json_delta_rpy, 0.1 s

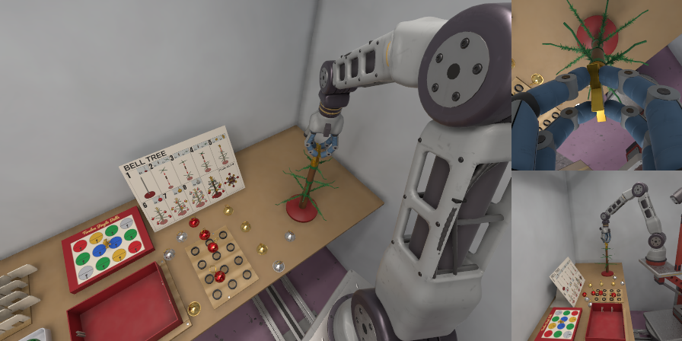R 587 -316 367, 1 -1 -100, -83 -56 0, 4, tips 18 -12 146, 18 8 146, -18 13 146, -18 -7 144. Base. Camera 360 223 939, 43 -46 -78, -73 -68 0

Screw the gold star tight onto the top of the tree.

{"arm": {"position": {"x": -0.5, "y": -0.7, "z": 0.3}, "rotation": {"roll": 0.1, "pitch": 0.4, "yaw": 0.1}, "index": {"index_x": 0.0, "index_y": 1.5, "index_z": -0.5}, "ring": {"ring_x": 0.0, "ring_y": -1.5, "ring_z": -0.7}}}
